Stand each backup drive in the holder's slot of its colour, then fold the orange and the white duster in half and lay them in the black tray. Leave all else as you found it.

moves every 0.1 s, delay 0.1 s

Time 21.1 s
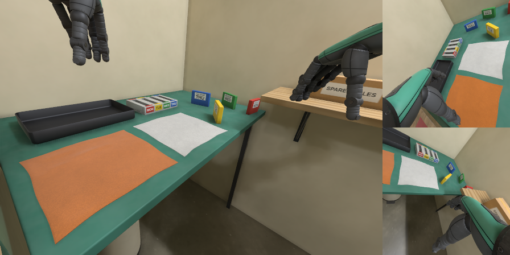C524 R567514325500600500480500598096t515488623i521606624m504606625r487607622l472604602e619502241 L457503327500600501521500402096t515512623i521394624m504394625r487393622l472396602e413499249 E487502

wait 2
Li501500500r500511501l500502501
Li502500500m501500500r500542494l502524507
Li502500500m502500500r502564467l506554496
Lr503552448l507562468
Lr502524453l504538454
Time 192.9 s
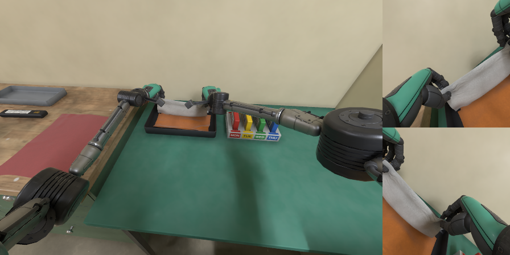C542 R519603405498588548492452587000t516537625i522552626m503551626r488547622l473549609e569548294 L463603410511588547475548416000t516457622i521442625m504441625r487445621l472444610e429582288 E506538

R499514483e512506496 L499513484500500499500
R498511484500500501500 L498511484
R498511484 L498511484
R499510484 L499510484
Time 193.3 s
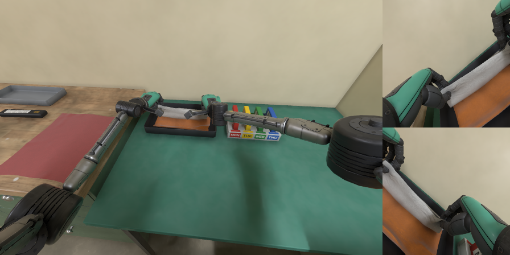C542 R518608398498587548492452587000t516537625i522552626m503551626r488547622l473549609e574551292 L463608403512588547475548416000t516457622i521442625m504441625r487445621l472444610e426587281 E506538

R499511484 L499510484
R499510484 L498510484
R498509484 L498509485
R499507487 L498508487
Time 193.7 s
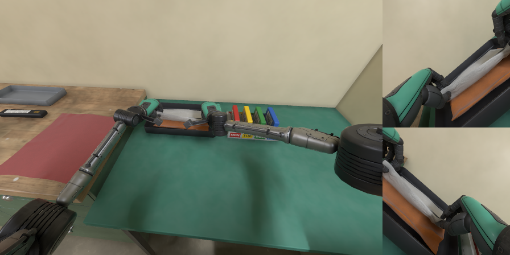C542 R518613391498588548492452587000t516537625i522552626m503551626r488547622l473549609e578554290 L462613396512588547475548416000t516457622i521442625m504441625r487445621l472444610e424592275 E506538

R499504492 L499504492
R500502497499500500500
hold
hold
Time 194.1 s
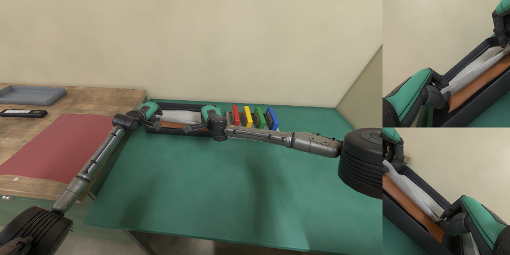C542 R517615388498588548492452587000t516537625i522552626m503551626r488547622l473549609e580555289 L462614393512588547475548416000t516457622i521442625m504441625r487445621l472444610e422593271 E506538

R500499500498500500500t501520493m501494497e498494502 L500500500498500501500
R500498500496500499500t501513495i498494497m501499498r500505500l499504500 L500499500495500502500t500496499i499505498m500501500r500498500l500498500
R500498500492500499500t500501498i499507500m500507499r499514501l499511501 L501498500492500502500t499507501i500498499m500496500r500493500l500494500
R500499499489500499500t499492499i499512500m500514500r500516500l499517500 L500498499490500503500t499514502i500494500m500494500r500489500l499490500
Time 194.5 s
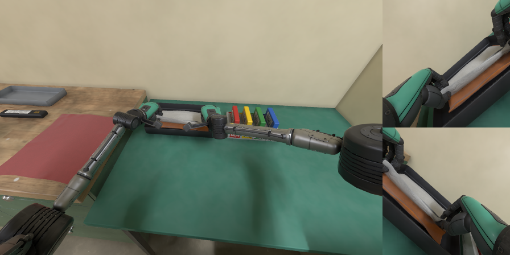C542 R517615388498590544492456590000t516538625i522554626m504552626r487549622l472551609e580554290 L462615394511590542474544414001t516457622i521442625m504441625r487444621l472443610e423593273 E506538

R500497499488500499500t499489500i500512499m500512500r501510500l500512500 L500497498488500503500t499515502i500493500m500494500l500491500
R500497498487501499500i500508499m500508500r501507499l501505499 L500497497487500504500m500496501
R500497498488501498500t500496501r500504500l501504499 L501498497489500504500t500504501
R499497497491500499500 L500498497491499503500
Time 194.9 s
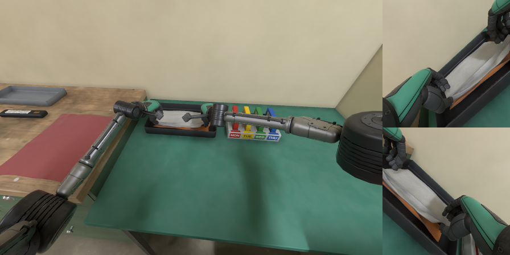C542 R517614387500596527492473596022t515528624i521566625m504565625r488564621l472564609e577549292 L462614392506596526472527408022t515472624i521435625m504435625r487434621l472433610e423589278 E506538

R499497496495500500500i500499500l500503500 L500497497
R500497495498500500500 L500496496498500500500
R500494494 L500494494
R500491493 L499491493
